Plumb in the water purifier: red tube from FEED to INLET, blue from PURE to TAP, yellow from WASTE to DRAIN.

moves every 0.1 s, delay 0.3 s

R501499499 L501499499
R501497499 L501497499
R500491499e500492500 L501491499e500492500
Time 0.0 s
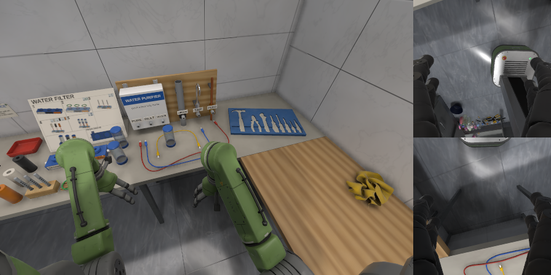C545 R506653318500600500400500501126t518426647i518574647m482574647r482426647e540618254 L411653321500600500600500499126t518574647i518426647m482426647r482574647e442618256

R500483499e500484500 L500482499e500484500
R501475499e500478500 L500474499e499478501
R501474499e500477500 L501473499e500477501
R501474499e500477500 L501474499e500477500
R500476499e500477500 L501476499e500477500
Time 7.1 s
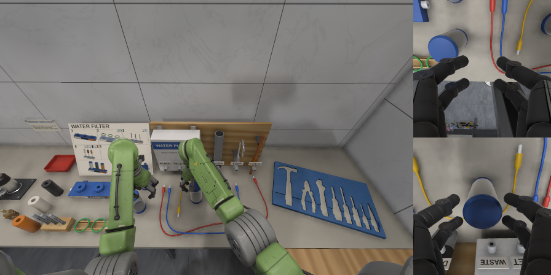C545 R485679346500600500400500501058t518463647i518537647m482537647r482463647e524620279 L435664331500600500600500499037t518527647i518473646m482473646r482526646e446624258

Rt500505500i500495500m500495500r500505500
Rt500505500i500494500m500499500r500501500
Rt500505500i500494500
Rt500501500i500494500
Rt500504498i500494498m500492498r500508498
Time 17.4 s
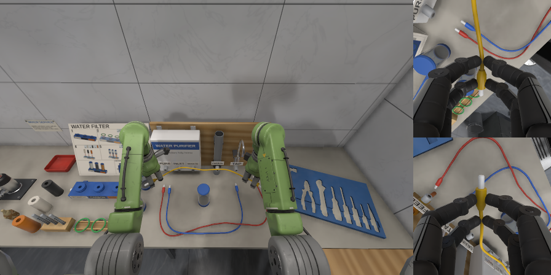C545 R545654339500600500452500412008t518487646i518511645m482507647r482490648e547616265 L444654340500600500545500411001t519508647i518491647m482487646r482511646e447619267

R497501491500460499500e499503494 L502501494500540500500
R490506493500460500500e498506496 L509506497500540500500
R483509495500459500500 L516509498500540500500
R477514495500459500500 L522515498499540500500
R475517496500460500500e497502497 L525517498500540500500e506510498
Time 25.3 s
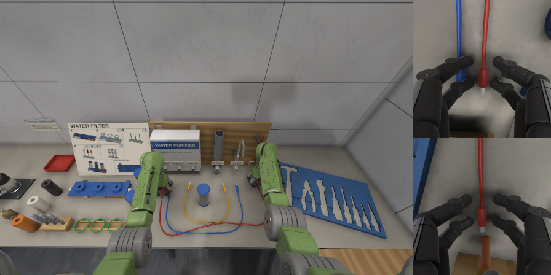C545 R566707367504600501402504480024t518481646i518521646m482521646r482480646e553634290 L442707354500600500400500496022t519520646i518481647m482483646r482519647e446638277

Rt500504500i500496500m500496500r500504500 Lt500496500i500505500m500504500r500495500
Rt500504500m500496500r500504500 L500501499t500496500i500505500m500499500r500499500
Rt500504501i500497501m500496501r500504501 Lt500496500i500505500r500500499
Rt500504500i500497500r500499500 Lt500496501i500505500r500501500
Rt500505500i500496500m500501500r500499500 Lt500496500i500505500
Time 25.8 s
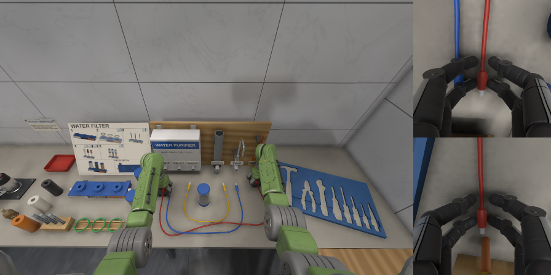C545 R566707367505600502402505480013t518487646i518516646m482515646r482485646e553634290 L442707354500600500400500496010t519514646i518488647m482486647r482514647e446638277

Rt500506500i500495500 Lt500495500i500505500
Rt500505500 Lt500494500i500506500
Rt500505500i500496501 Lt500494499i500507499
Rt500506499i500495500 Lt500488495i500517492m500515495r500484494
Rt500506499i500494500 Lt500469480i500542469m500540475r500458474
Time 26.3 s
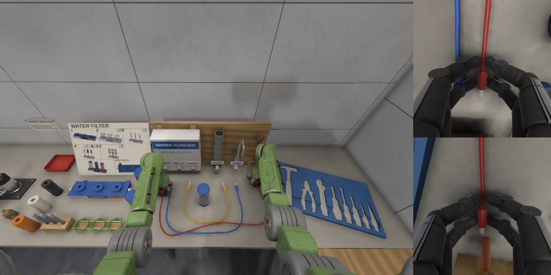C545 R566707367505600502402505480003t518493647i518512646m482514646r482485647e553634290 L442707354500600500400500496002t519510647i518492647m482485647r482515647e446638277

Rt500513493i500483492m500485494r500516493 Lt500456463i500555441m500554450r500445449
Rt500531479i500459471m500460475r500541474 Lt499453457i500557432m500554443r500444441
Rt500544461i500445444m500447451r500553450 Li500557433
Rt500546456i500443437m500446445r500554444 Lm500553445
Ri500444438r500553445 Lt500454459i500557434m500552446r500444442
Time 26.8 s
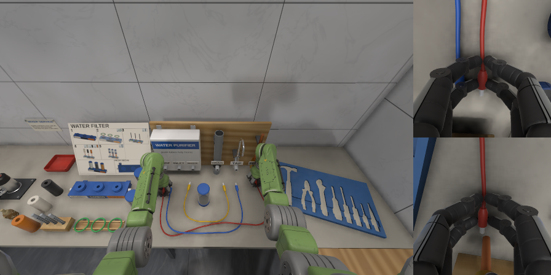C545 R566707368505600501402505480001t518495648i518511648m482514646r482487646e553634291 L442707354500600500400500496000t519509648i518492648m482490645r482512646e446638278

Rt500545457i500444439r500552446
Rm500447447
R500498498 L499498499
R500492498 L499489499
R499484497499502500500 L500477499
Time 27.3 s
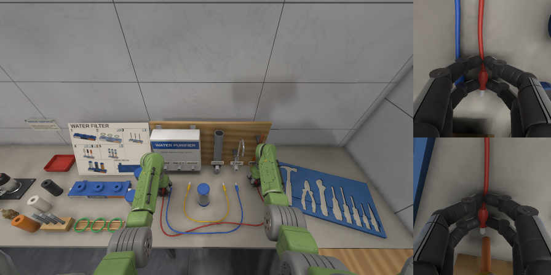C545 R566707367505600502402505480000t519496647i518510646m482512644r482490644e553634290 L442707354500600500400500496000t519508647i518492647m482491644r482512646e446638277

R499476494499504501500t500545458 L503467499500501500500
R499472490499506502500 L507464500
R500470486499507503500 L512467501500501500500
R499471484498508503500 L518473502
R497475485498507502500 L525483504
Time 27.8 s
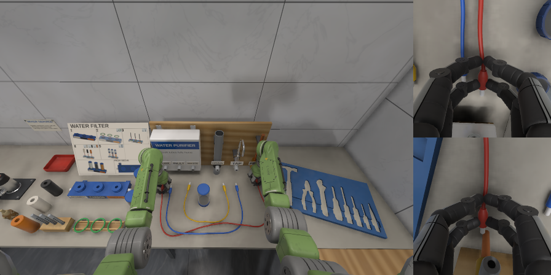C545 R566700365504600501401504484000t519495647i518510646m482511644r482490644e553634288 L443698354500600500400500497000t519509647i518493647m482491644r482512646e446637276

R495481487499505501500 L530491506500501500500
R492489489499503501500 L533496508
R490495493 L531498509
R492498500 L522499510
R495499504 L512500509
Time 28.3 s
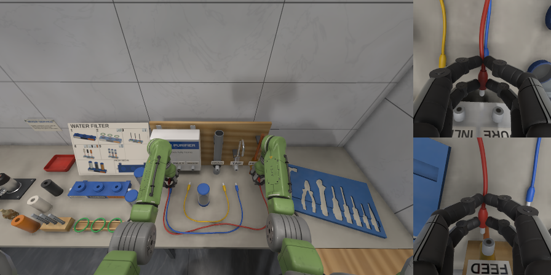C545 R564688359501600499400501495000t519495647i518510646m482511644r482490644e553633283 L454688356499600500400499499000t519509647i518493647m482491644r482512646e450632279

R498499504 L504499506
L501500501
L500499498501500499500
hold
L499499498
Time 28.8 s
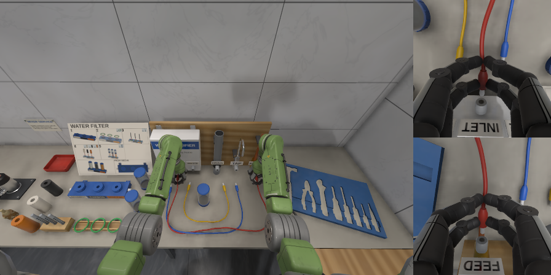C545 R561688359500600498400500496000t519495647i518510646m482511644r482490644e552633283 L462688360499600500400499499000t519509647i518493647m482491644r482512646e453630283

hold
hold
L499500500i500556435
hold
hold
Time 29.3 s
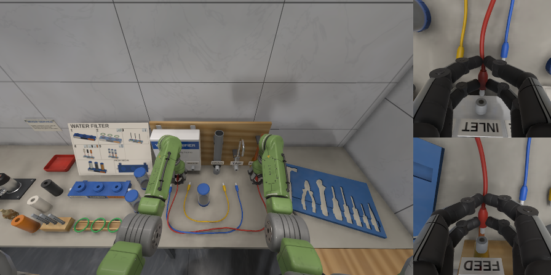C545 R561688359500600498400500496000t519495647i518510646m482511644r482490644e552633284 L462688360500600501400500499000t519509647i518493647m482491644r482512646e453630283

hold
R499499502500501500500
R499499506i500445440
R500499508500501500500
R500499507
R500499506
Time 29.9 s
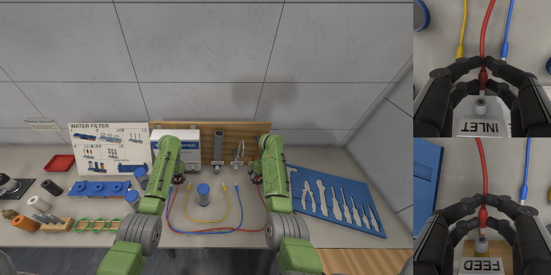C545 R561688360500600498400500496000t519495647i518510646m482511644r482490644e552633284 L462688360500600501400500499000t519509647i518493647m482491644r482512646e453630283

R499499506
R499499508
R500499510
R500499514501500500500
R500500516
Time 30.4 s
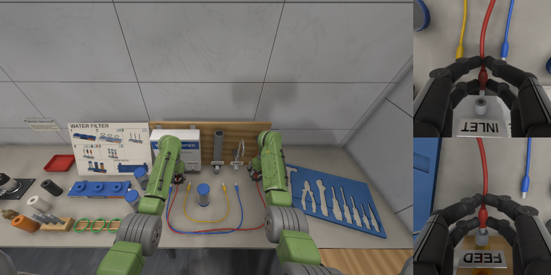C545 R561688364500600498400500497000t519495647i518509646m482511644r482490644e552631288 L462688360500600501400500499000t519509647i518493647m482491644r482512646e453630283

R500499517
R500498519
R500498516
R500499514r500553447
R500499508
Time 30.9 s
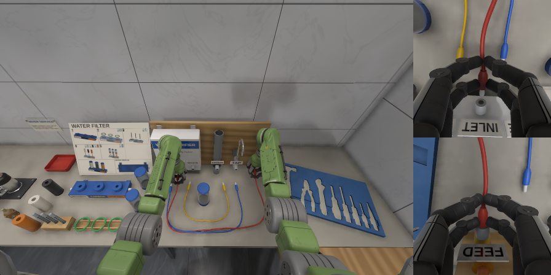C545 R561688370499600497400499497000t519495647i518509646m482511644r482490644e553629296 L462688362500600501400500499000t519508647i518493647m482491644r482512646e453630286

R500499502
R500499498
R499499495
R499499495
Li500555436
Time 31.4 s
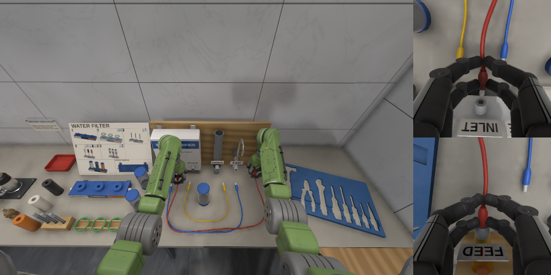C545 R561688369500600498400500497000t519495647i518509646m482511644r482490644e553629294 L462688361500600501400500499000t519508647i518493646m482491644r482512646e453630285

Li500555437
R499499496
Lt499455460
Rt500545459i500445442m500448449r500552448
R499499497t500533473i500455461m500457466r500543466 L500498502
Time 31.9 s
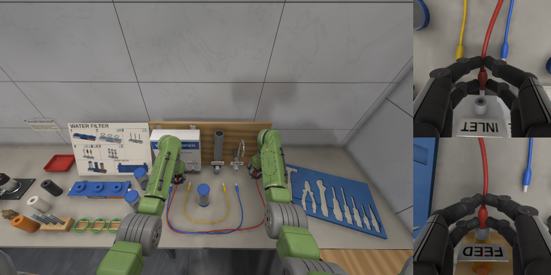C545 R562688366500600499400500497000t519495647i518509646m482511644r482490644e553630290 L462688360500600501400500499000t519508646i518494646m482490644r482512646e453630282

R499499498t500504493i500485491m500486493r500513493 L501498505
Rt500481500i500514501m500512502r500487502 L501498507
Rt500478500i500520501m500517502r500482502 L501499506
R500500498t500477501i500524502m500519502r500481502 L500499506
Rt500490500i500512501m500511501r500488501 L500499506500500501500
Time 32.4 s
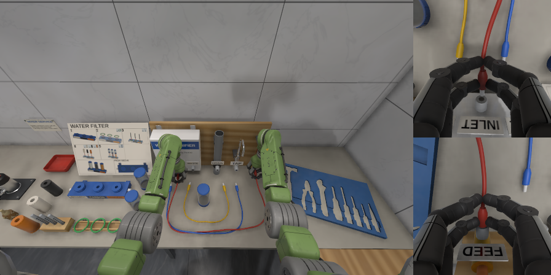C545 R561688367500600499400500497000t519492646i518508645m482512644r482488645e553630290 L462688362500600501400500499000t519508646i518494646m482490644r482512646e453630284

Rt500499500i500503500m500503500r500497500 L500499509
Rm500499500r500501500 L500499511
Rr500502500 L500499513
L500500515
L500499517
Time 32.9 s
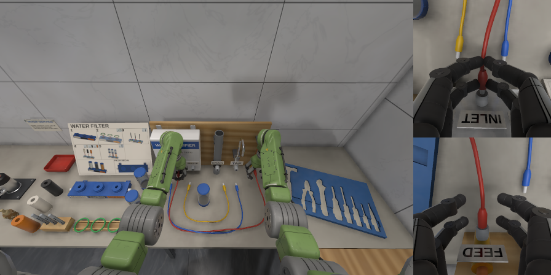C545 R561688367500600499400500497041t519472646i518528646m482528646r482471646e553630291 L462688366499600500400499499000t519508646i518494646m482491644r482512646e454628289

L500499518
L500499516m500552447
L500499514
L500499509502499499500r500445443
L501500503
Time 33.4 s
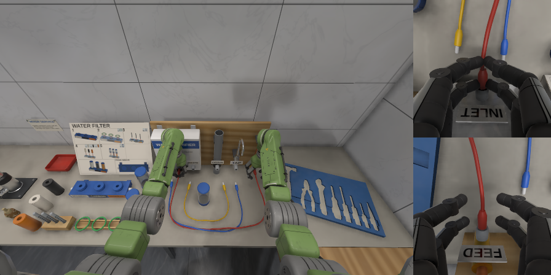C545 R561687369500600499400500497039t519473646i518528646m482527646r482473646e553630294 L462688372499600499400499499000t519508646i518494646m482491644r482512645e454625297

L501500498
L501499495
L501499495
hold
Lm500552447
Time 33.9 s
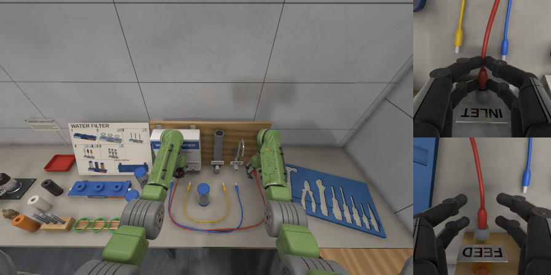C545 R562688367500600499400500497039t519473646i518528646m482527646r482473646e553630292 L463688369500600501400500499000t519508646i518494646m482491644r482512646e454626292

hold
hold
hold
R500498498
R500498497
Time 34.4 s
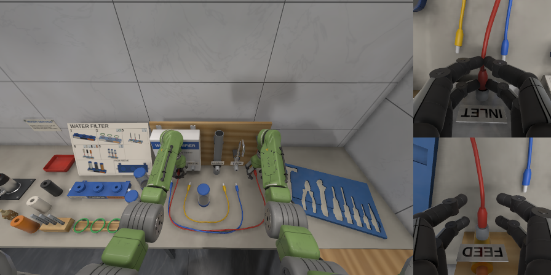C545 R562688367500600499400500497039t519473646i518528646m482527646r482473646e553630290 L463688368500600501400500498000t519508646i518494646m482491644r482512646e454627289

R500498497
hold
hold
R499491497 Lt500459466i500552446m500549454r500447450
R497484495500500501500 Lt500479486i500531476m500530481r500467478
R491481490500500502500 Lt500507499i500494498m500496500r500501498
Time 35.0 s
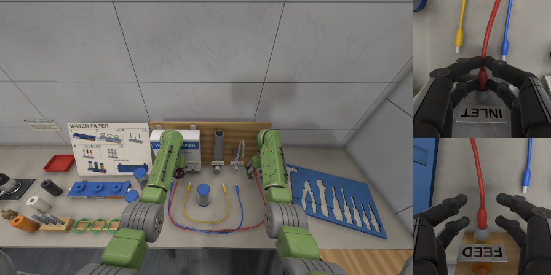C545 R562688366500600499400500497039t519473646i518528646m482527646r482473646e553630289 L463688368500600501400500498000t519508646i518494646m482491644r482512646e454627289

R485483484500499503500 Lt500519501i500479501m500483503r500515501
R479488478500499504500 Lt500521501i500475501m500480502r500517500
R474493475500499505500 L500498496i500473502m500481502r500516501
R473499474500499506500 L497488497500501500500t500505501i500489501m500493501r500506501e499499502
R475503477500498506500 L493479496500502500500t500499500i500499500e497498500
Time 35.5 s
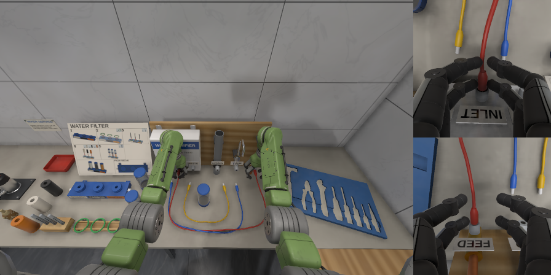C545 R557681362497600499400497496039t519473646i518528646m482527646r482473646e552630287 L463688367500600501400500498016t519519646i518487645m482483646r482518646e454627289

R478509483499499506500 L484479491500504500500m500503500r500498500
R482514488499499505500 L476488484499506500500i500503500r500498500
R486520494500499504500 L474502482499508500500
R490525499500499504500 L477514485499508500500
R494528505 L483530489499508500500
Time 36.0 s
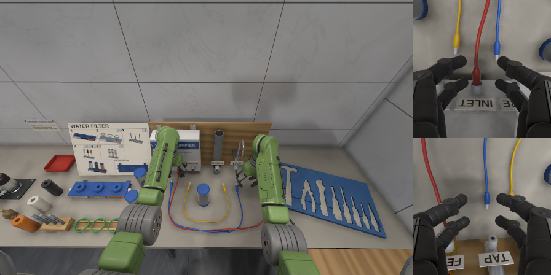C545 R544682352487599499401487494039t519473646i518528646m482527646r482473646e549635277 L458681365500600501400500503040t519528646i518471646m482472647r482528647e452627288

R498529508500500502500 L490540493499507500500
R500524508501500501500 L495539497
R501517506 L499531498500502501500
R500509502 L500520496
R500503500
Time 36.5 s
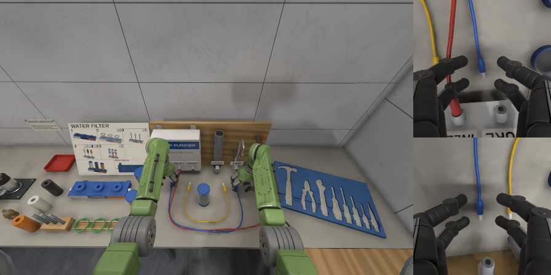C545 R540696354483598498402482493039t519473646i518528646m482527646r482473646e548639277 L449693360500600500401500516039t519527646i518473646m482473647r482527647e449633283

Lm500499500
hold
L502502499
hold
R501500500 Lm500499500
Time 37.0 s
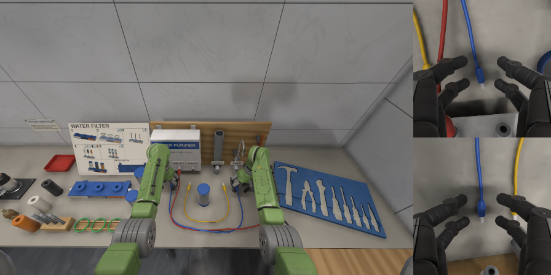C545 R541699355483598499402482493039t519473646i518528646m482527646r482473646e549639279 L449699360501600500401501517039t519527646i518473646m482474646r482527647e449635282

R501500501 Lm500498500
hold
hold
R500499499
hold
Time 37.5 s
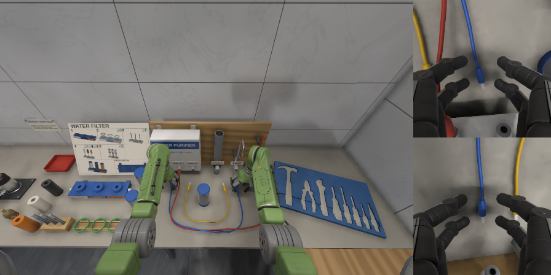C545 R541699356483598499402482493039t519473646i518528646m482527646r482473646e549639279 L449700360501600500401500517039t519527646i518473646m482473646r482527647e448635282

R500503499 L502505500500501501500m500499501
R499510499 L502511501500503501500
R497515499 L502516501499505501500
R497515500 L502519500499506502500
R498513499 L502517500500505502500
R499509499 L502514498
R500505499 L502510498m500501499
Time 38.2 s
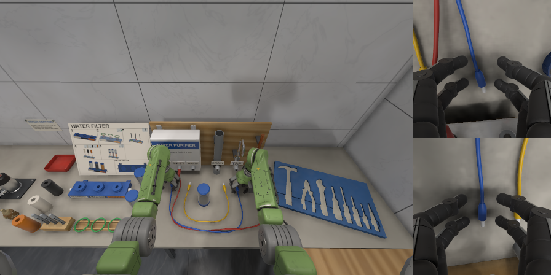C545 R540704356483598499402482493039t519473646i518528646m482527646r482473646e548640279 L449703361501600500402501521039t519527646i518473646m482472647r482527647e448636283

Lm500502499
R500502499
Rt500499501
Lm500501500
R503502499500500499500t500503500i500495500m500496500r500504500 Lt500496500i500504500m500505500r500495500
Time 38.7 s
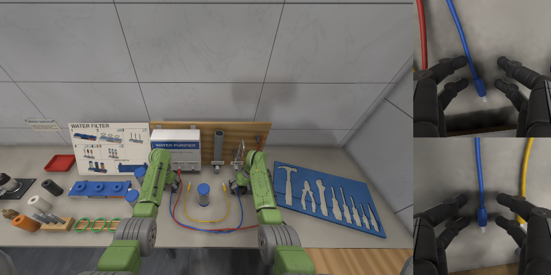C545 R539707356483599499402483493038t519474646i518528646m482527646r482473646e548641279 L449708361501600501403500525039t519527646i518473646m482473646r482527647e449637284

R508503500500500497500t500504500
R512503500500500494500t500504500m500496500r500504500 Lt500496500i500504500m500505500
R514502500501500493500t500503501i500495500m500496500r500503501 L502502499t500496500i500504500m500505500r500495500
R513502500501500493500t500502501m500496500r500503501 Lt500496500i500504500m500504500r500495500
R511502500500500495500t500503501i500496500m500496500r500503501 Lt500496500i500504500m500504500
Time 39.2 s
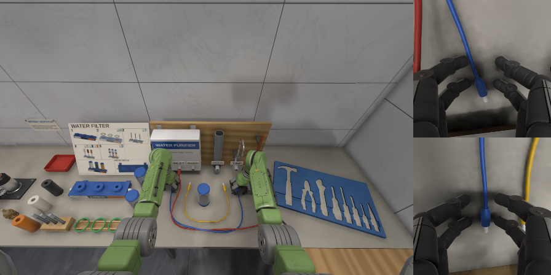C545 R541707356486599499401486493029t519479646i518524646m482524646r482478646e548641279 L449708361500600501403500525033t519524646i518475646m482477646r482524646e449637284

R507501499500500497500t500503501i500495500m500496500r500503501 L501502499t500496500i500504500m500504500r500495500
R504501499t500503501m500496501r500503501 Lt500496500i500504500m500504500r500496500
Rt500504500i500495500m500496500r500504500 Lt500496500m500504500r500496500
Rt500504500i500495500m500495500r500504500 Lt500496500i500504500m500504500r500496500
Rt500504500i500495500m500495500r500505500 Lt500496500m500504500r500496500
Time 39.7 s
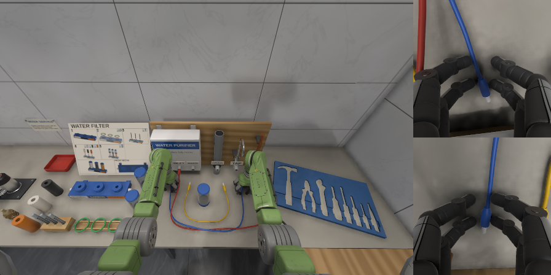C545 R546707356494600500400495493018t519485646i518518646m482519646r482484646e548640279 L449708361500600501403500525023t519518646i518479646m482483646r482518646e449637284

Rt500504500i500495500m500495500 Lt500496500i500504500m500504500r500496500
Rt500504500i500495500m500501500r500499500 Lt500496500m500501500r500501500
Rt500504500i500495500m500501499 Lt500496500i500504500m500499500r500501500
Rt500504501i500494500 Lt500496500i500504500
Rt500504500i500494499 Lt500496500
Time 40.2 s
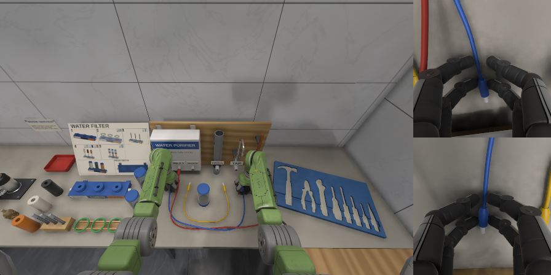C545 R547707357495600500400495493006t519491646i518513647m482515647r482487647e548641279 L449708361500600501403500525013t519512646i518483646m482487646r482515647e449637284

Rt500505500i500493499 Lt500496500i500504500
Rt500506499i500492499 Lt500496500i500504500
Rt500512494i500480491m500484494r500516494 Lt500496500i500504500
Rt500531479i500456467m500459474r500541473 Lt500496500i500504500
Rt500543461i500444439m500446450r500554448 Lt500495500i500505500
